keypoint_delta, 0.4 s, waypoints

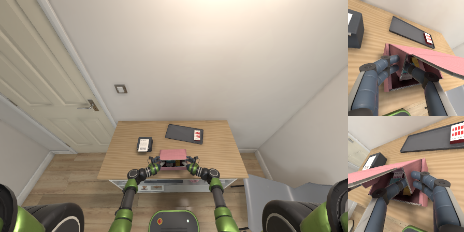R 81 902 379, -43 50 75, 89 37 26, 2, tips 0 0 142, 12 18 146, -12 21 146. L -90 899 377, 39 51 76, 91 -36 -23, 2, tips 0 -2 142, 12 -21 146, -12 -22 146. Base. Camera 1032, 0 74 67, 100 0 0

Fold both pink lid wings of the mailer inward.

R500495503502507498494504495t500501499i500499500m500499500 L500495503498506498506503496t500499500i500502500m500501500 B500500500
